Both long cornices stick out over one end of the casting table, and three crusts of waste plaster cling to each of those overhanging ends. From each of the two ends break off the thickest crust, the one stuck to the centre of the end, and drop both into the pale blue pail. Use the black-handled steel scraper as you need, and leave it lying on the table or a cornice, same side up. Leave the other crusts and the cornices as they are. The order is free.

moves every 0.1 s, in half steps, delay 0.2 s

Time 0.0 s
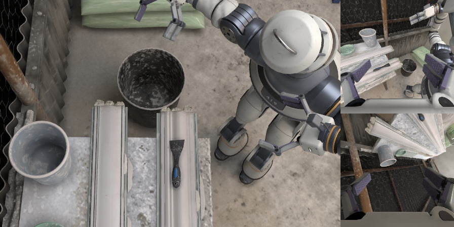C569 R496776418454551427567466434120e511805491 L571764347425547547549491587120e664776297

hold
R498508499 L498508499
R496522495501500498500e495518497 L496522495501500498500e496518495
R495540494502500497500e491534492 L495540494502500497500e492538490
R496556495e488550489 L495554494e489554488
R500556500e490560490 L500556500e493558488
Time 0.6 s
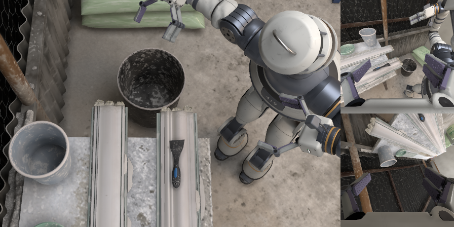C569 R496779418455552428567466434120e511807491 L571767346425547547548490587120e665777297

R501554503e493558493 L502554504e497556491
R502548501e495552494 L502550504e497554493
R502546501e495548494 L501546503e495552494
R502546501e495550494 L503546502e496552495
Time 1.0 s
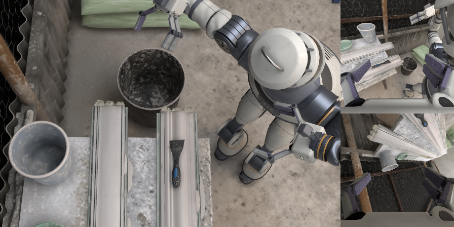C569 R496790417455553428566466434120e509817489 L570778346426548547548490587120e663788295

R503546502499500502500e495550494 L503544502499500502500e496550495
R502544501e496548495 L503542502e498548496
R502538501e495542497 L501538503e497544498
R501528503e495532497 L502530504499502502500e497536498
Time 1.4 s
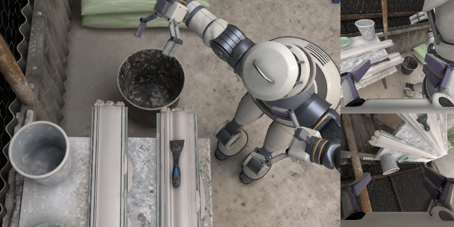C569 R496799418455552428567466434120e508827488 L571787346425547546548490587120e662797294

R503512502499500502500
R502502501 L502502501
hold
hold
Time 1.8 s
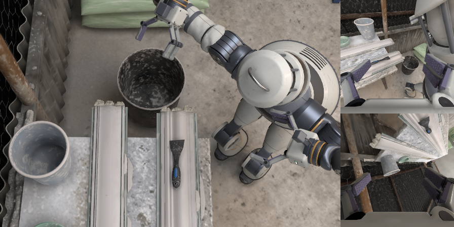C569 R497803418454551427567466434120e507833487 L571791347425547547549492587120e662804293

hold
hold
R533498530476488500460
R566494562453478502460
R588494584436472505460
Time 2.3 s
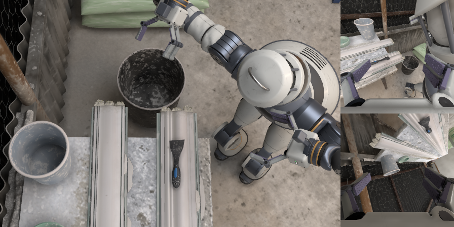C569 R496803418454551427567466434120e507834487 L571791347425547547549491587120e662804293

R592498582437470508500
R591508576439468512500
R589520575440470517460
R584534572440472524460
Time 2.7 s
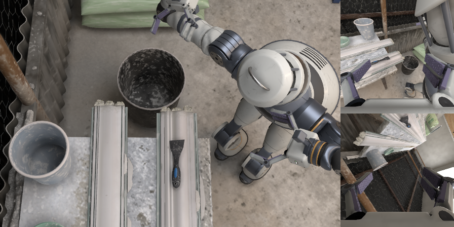C569 R511802431466519408577449461104e511856485 L571791347425547547549491587120e662804293

R580544564441476530460
R571554556443482534460
R565564550442490538462e493564379
R551572542444498539500e486544374
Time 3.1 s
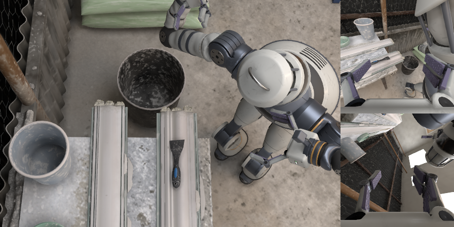C569 R527807445483477404588453495076e514877470 L571791347425547547549491587120e662804293

R543574539442504538500e484526378
R539572541442508538500
R542570545442508538500
R551576549442508538500
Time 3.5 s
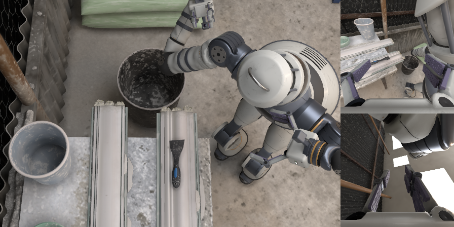C569 R538820454495439421597479511038e512887446 L571791347425547547549491587120e662804293

R559588545446506540500
R562608530451504544500
R558622511459504549500
R548630487469506552500e485482458
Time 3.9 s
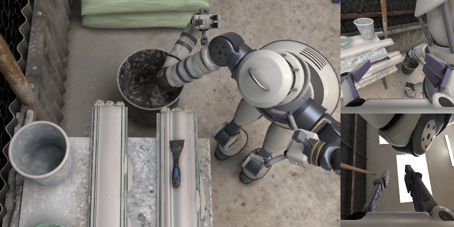C569 R547835463510414450599507508038e511887432 L571791347425547547549491587120e662804293

R535628466479508551500
R517612454491510545500
R505594450496512538500e455458516
R496580449500514532500e417418589
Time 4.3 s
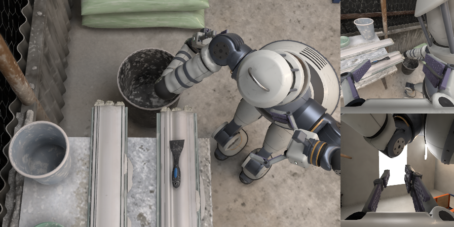C569 R556859462537412470592539499038e509884423 L571791347425547547549491587120e662804293

R489566449501516527500e409388668
R479556449503516524500e446392703
R473550450506514523500e486422670
R468548451507514524500e505458603
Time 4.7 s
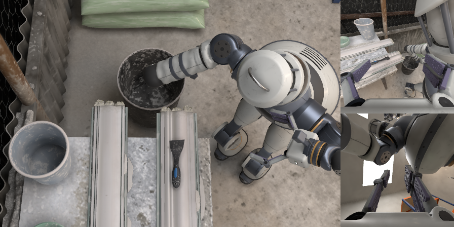C569 R557876452552420469581557489038e497872436 L571791347425547547549491587120e662804293

R459548443507520524500e515476571 L500500500
R447550432507526524500e515488552
R433550425507530524500e515494539
R414546417507536522500e514500529
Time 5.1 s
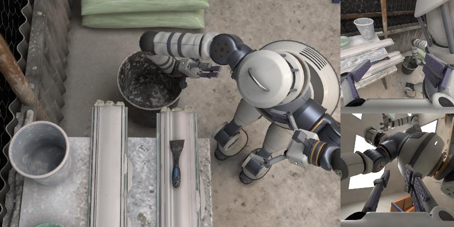C569 R551885442560429463571569483038e496862459 L571791347425547547549491587120e662804293

R398534416505540521500e512500525
R384524418505544518500e511500520
R375512427503548517500e509502516
R368500439499550512500e510504514
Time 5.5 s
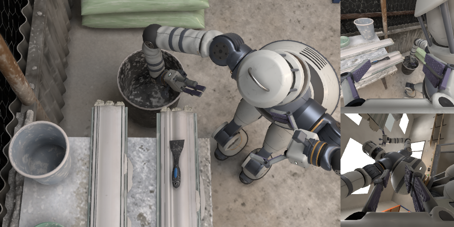C569 R535894427560440448554579471038e499862464 L571791347425547547549491587120e662804293

R364488451497550508500e510504514
R368480466495548504500e511504512
R374472479494548501500e508502510
R379468490491546499500e505502506
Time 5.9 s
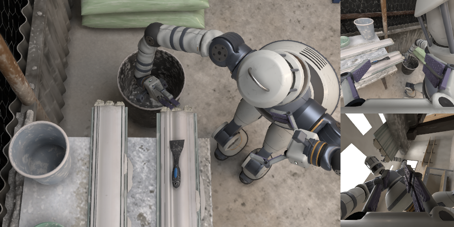C569 R511894414548444432536583457038e500862466 L571791347425547547549491587120e662804293

R379464497489544498500e501500498
R379460500489544498500e498500499
R380456503489544498500
R381456504488544497500
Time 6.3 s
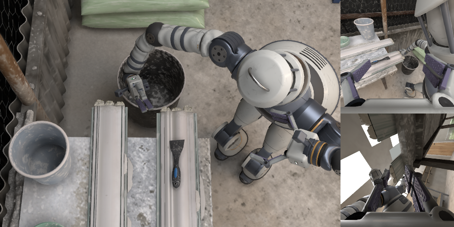C569 R487889411527441424520580444038e501863467 L571791347425547547549491587120e662804293

R391454496488540497500
R423454481492530497500
R454458471495518497500
R480474479
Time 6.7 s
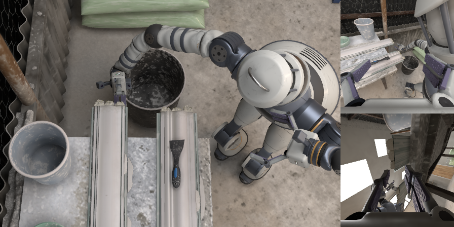C569 R465880411507435425504576435038e500863465 L571791347425547547549491587120e662804293

hold
hold
hold
R501490488496500499500
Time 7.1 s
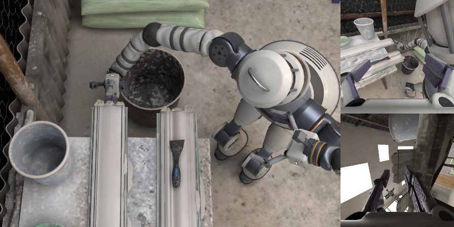C569 R459874407500433426500574433038e499861465 L571791347425547547549491587120e662804293

R501480477488500499500
R501474470486500500500
R502476472486502500500
R501478477
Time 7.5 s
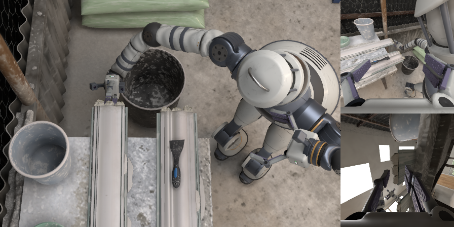C569 R459873405500430428500572430038e498861465 L571791347425547547549491587120e662804293

R501482481496500499500
R501482484
R500484486
R500488490
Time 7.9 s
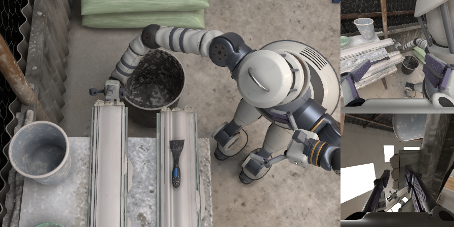C569 R459868400499426433500567426038e498860463 L571791347425547547549491587120e662804293

hold
hold
hold
R500500500500500500462
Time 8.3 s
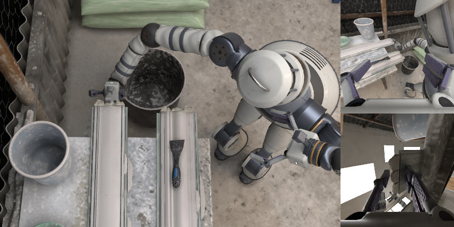C569 R459866398499426433500567426038e497859464 L571791347425547547549491587120e662804293

hold
hold
hold
hold
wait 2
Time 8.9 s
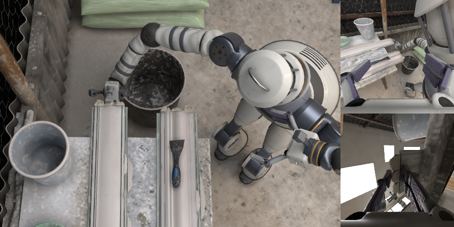C569 R459866399499426433500567426026e497859464 L571791347425547547549491587120e662804293

hold
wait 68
R500504500493500500500
R500506500488500499500
R501508498486500500500
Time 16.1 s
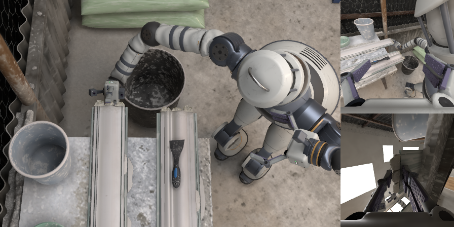C569 R459866398499427432500568427025e497858464 L571791347425547547549491587120e662804293

R499510497483500500500
R499510497483500500500
R499506497486500500500
R503504499488500499500
